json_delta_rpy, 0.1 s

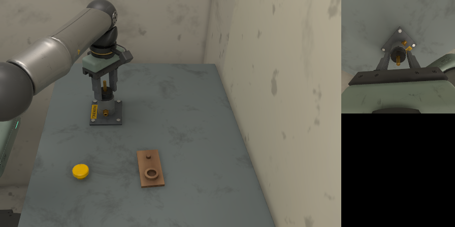R 415 81 81, 1 0 -100, -66 -75 -1, 49. Base. Camera 485 -790 684, 11 78 -61, 99 -8 6

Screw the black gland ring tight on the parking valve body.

{"arm": {"grip": 0.33}}
